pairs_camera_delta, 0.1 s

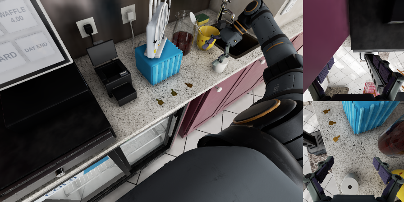R 264 -210 713, -57 55 61, -20 -81 55, 106. L -467 150 262, -2 55 84, 83 -45 32, 106. Camera 565, 1 -55 -83

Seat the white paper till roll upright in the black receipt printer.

R: position x=+32 y=-2 z=+1 rotation rx=+0.3 ry=+1.9 rz=+2.8 | L: position x=+0 y=+0 z=+0
